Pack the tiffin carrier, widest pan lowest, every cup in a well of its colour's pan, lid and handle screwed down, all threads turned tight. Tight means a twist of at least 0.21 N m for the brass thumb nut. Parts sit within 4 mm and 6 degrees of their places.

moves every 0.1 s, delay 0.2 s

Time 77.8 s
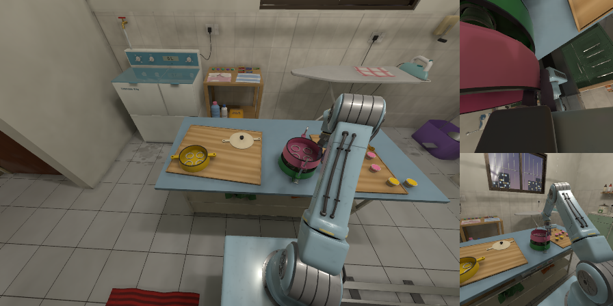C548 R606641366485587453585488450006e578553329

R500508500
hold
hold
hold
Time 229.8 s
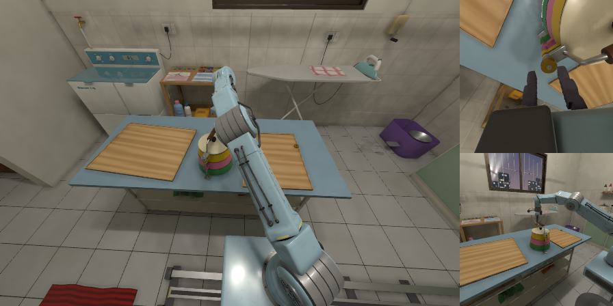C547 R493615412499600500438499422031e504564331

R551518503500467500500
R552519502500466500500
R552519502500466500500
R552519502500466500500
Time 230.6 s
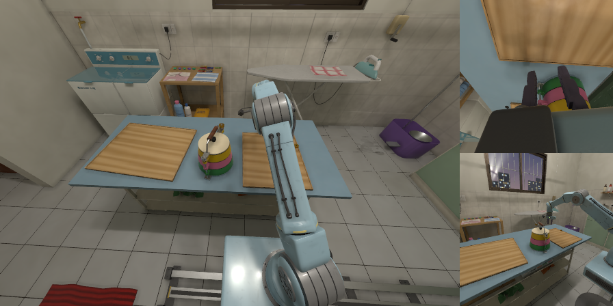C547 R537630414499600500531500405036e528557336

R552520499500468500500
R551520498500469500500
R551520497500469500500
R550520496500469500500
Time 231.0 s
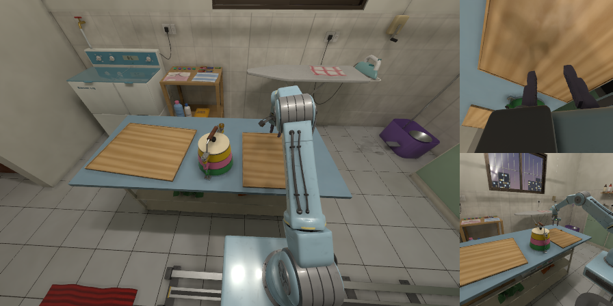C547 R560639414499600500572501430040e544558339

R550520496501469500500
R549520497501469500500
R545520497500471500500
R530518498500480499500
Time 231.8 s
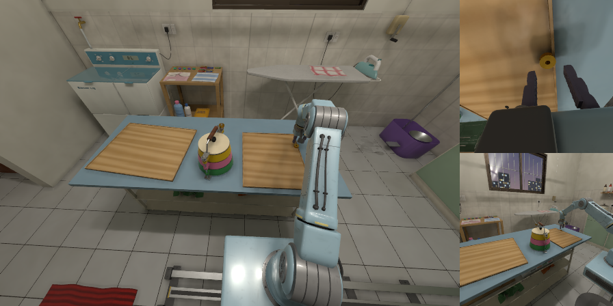C547 R594655412499600500600501497040e572568342

hold
hold
hold
R500507500
R501514500
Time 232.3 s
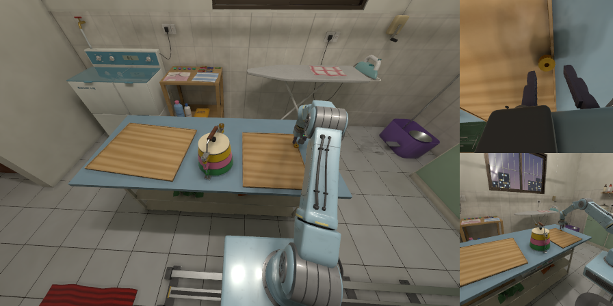C547 R594656412499600500600501497040e572569342

R501517500
R502514500
R501509500
R501504500
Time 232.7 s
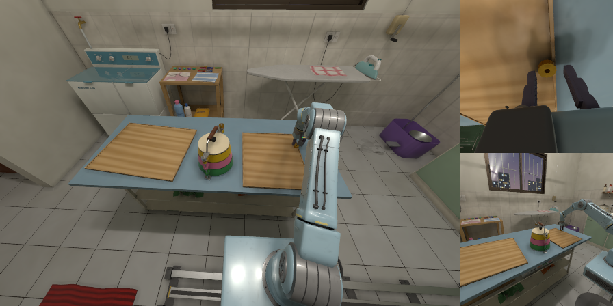C547 R594660412499600500600501497040e573571343

hold
hold
R500500500500500500479
hold
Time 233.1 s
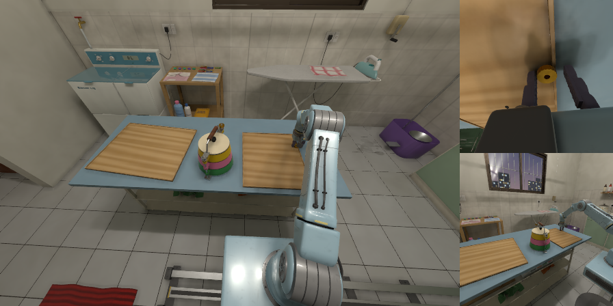C547 R595663412499600500600501497040e573573344

hold
hold
hold
hold
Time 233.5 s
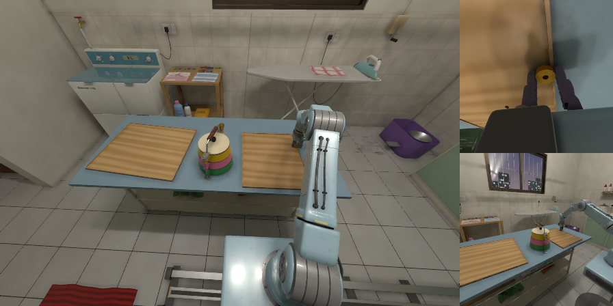C547 R595663412499600500600501497027e573573344

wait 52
R500492500500499500500
R499482499500497500500
R497466498500488500500
R494455496500478500500
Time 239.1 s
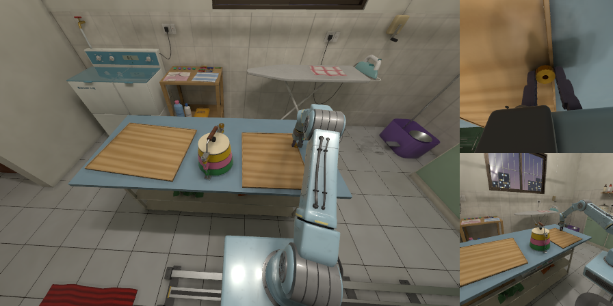C548 R595661412499600500600501498027e573572344

R486452492501473500500
R478455486500473500490
R470462481500473500500
R465469479500472500500
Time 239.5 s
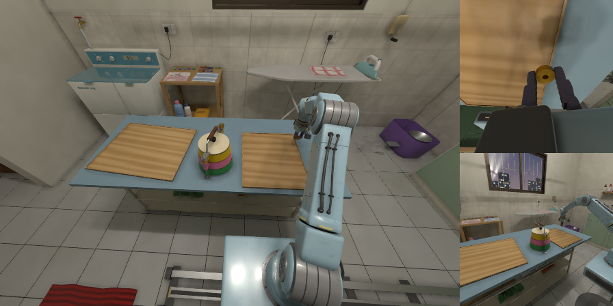C547 R590642410499600501595501530027e572561338

R461476476500472500500e482468476
R457481474500473500500
R455486473500473500500
R455489473499472500500
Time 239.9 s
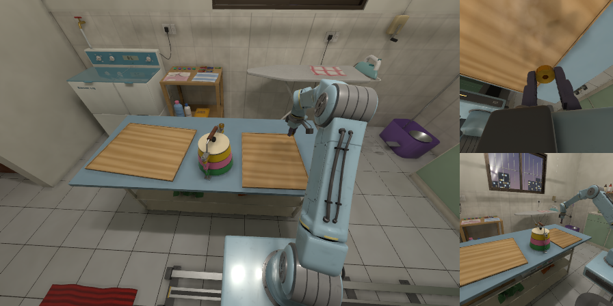C547 R575630400499600501575500566027e566546327

R454490474499473500500
R454490476500473500500
R454491476500473500500
R453491477500472500500
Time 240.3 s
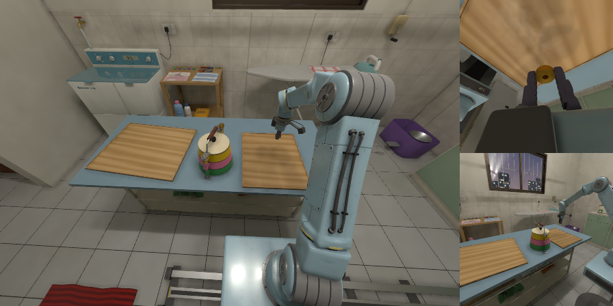C547 R555625388499600500542500591027e559535317

R452491478500471500500
R452490478500470501500
R452490479500468501500
R452491480500467500500
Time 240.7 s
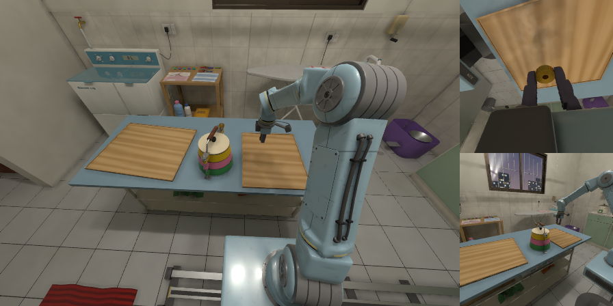C547 R534621377500600500499500600027e553530309

R451492482500468500500
R449491483500468500500
R450490483500467500500
R451491484499468500500
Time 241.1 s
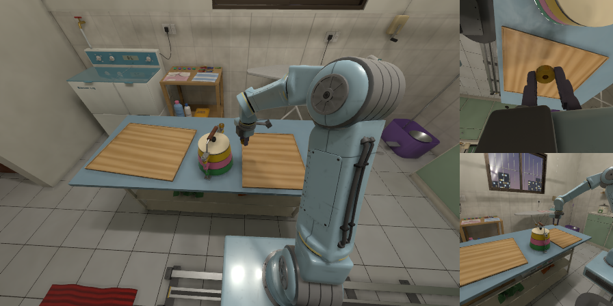C547 R513617368499600500451500587027e548527305

R449492483499468501500
R450493484500468501500
R453494485500469500500
R456497485500471500500
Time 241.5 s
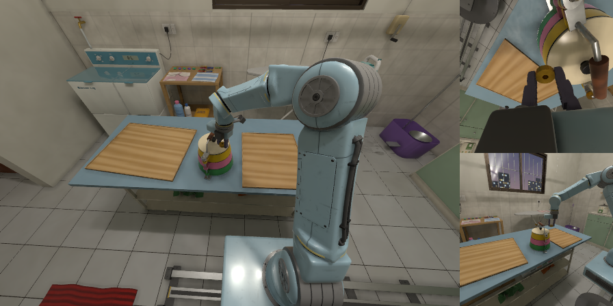C547 R491613361499600499416500554027e542527305

R467501489500479500500
R481503494500488500500
R491504498500494501500
R498503500
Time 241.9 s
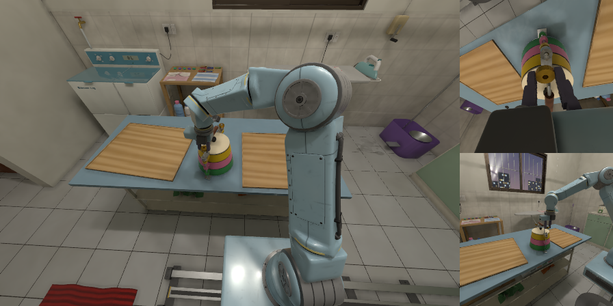C547 R475612355500600499402500519027e535530309

hold
R501500500500500500500
R500500500
hold
R500500500
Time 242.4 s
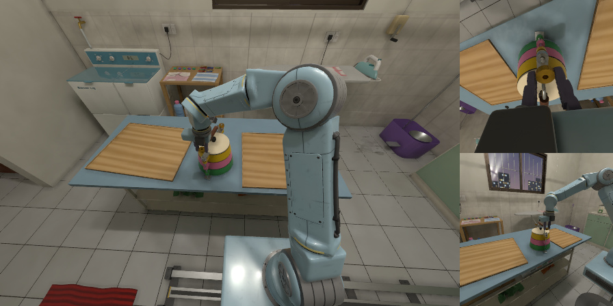C547 R473613355499600499401499516027e534531310

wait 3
R501506500
R501511500500501499500
R501512501
R500510500
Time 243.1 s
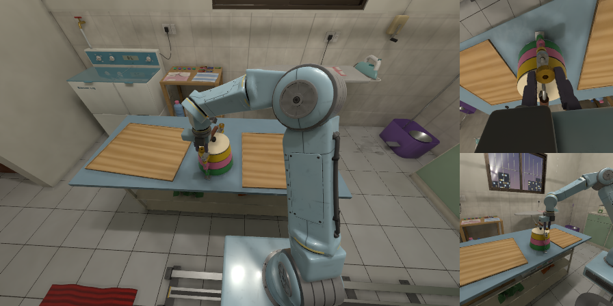C547 R474614354499600499401499516027e534531310

R500509500
R500509500
R500508500
R500506500
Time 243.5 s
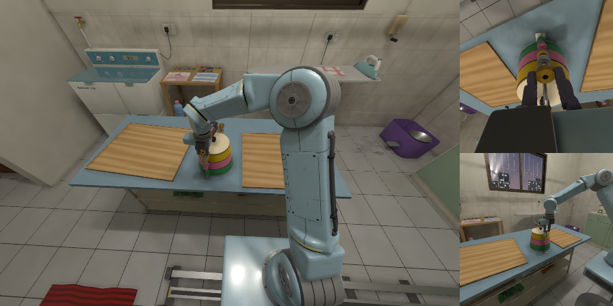C547 R474619355500600499401500517027e533532312

R500503500
hold
hold
R499501498500513500500
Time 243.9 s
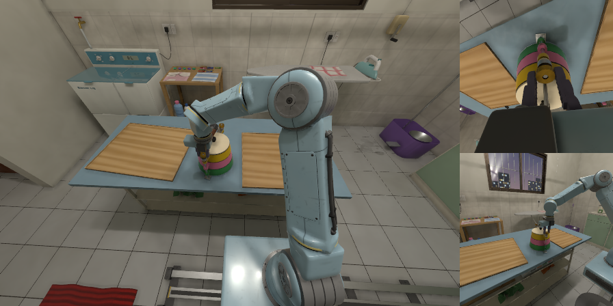C547 R474621355500600499401500517027e533533313

R499501497500528500500
R498501495500541500500
R496501495500550500500
R495501495500554500500
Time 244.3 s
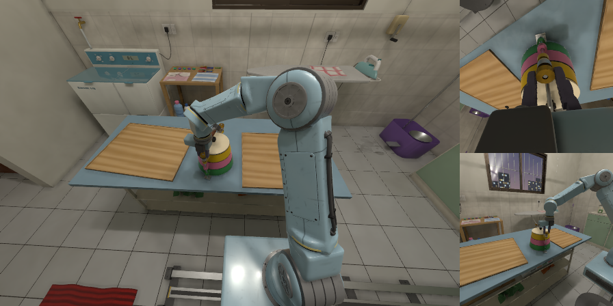C547 R474621354500600499407500536027e532532311

R494501496500553500500
R494501498500553500500
R493501499500554500500
R493501500500553500500
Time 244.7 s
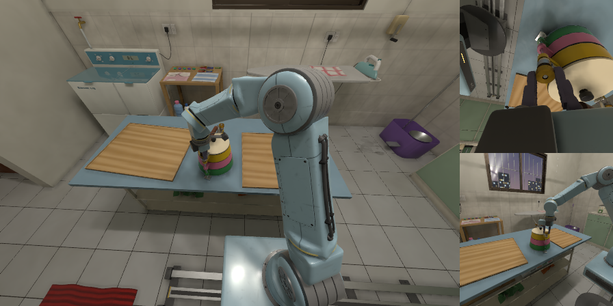C547 R472622352500600499458500591027e527530307

R493501501500554500500
R493501503500554500500
R494501504500554500500
R495501505500555500500
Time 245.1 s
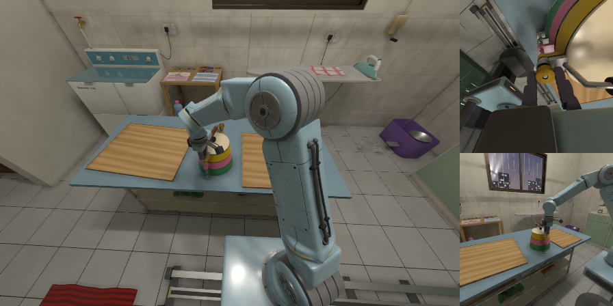C547 R469622352499600499538501593027e521530303

R496501506500554500500
R497501506500553500500
R498501507500554500500
R500501507500555500500
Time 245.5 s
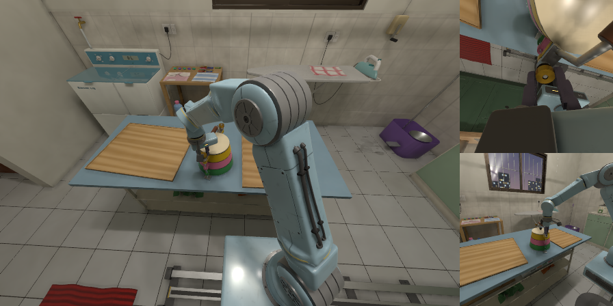C547 R467622354499600500593501536027e515531301

R501501507500554500500
R502501506500553500500
R504501506500554500500
R505501505500554500500
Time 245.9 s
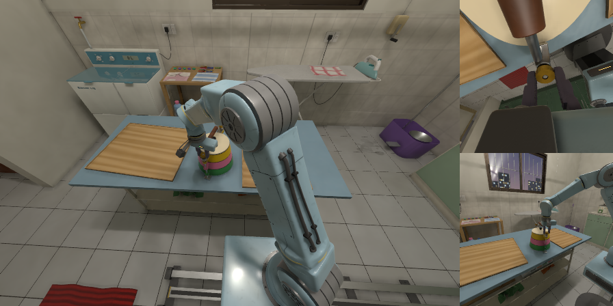C547 R467622357499600500590500457027e510532299

R505501503500555500500
R506501502500554500500
R506501501500554500500
R506501500500554500500
